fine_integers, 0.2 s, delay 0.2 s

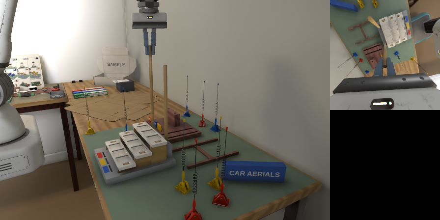R 543 -152 364, 0 0 -100, -93 36 0, 10. Base. Camera 159 -866 431, 50 80 -33, 85 -53 -1
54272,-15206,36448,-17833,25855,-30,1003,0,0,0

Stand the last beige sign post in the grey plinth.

54279,-15198,35510,-17829,25853,-34,25,-7,0,0
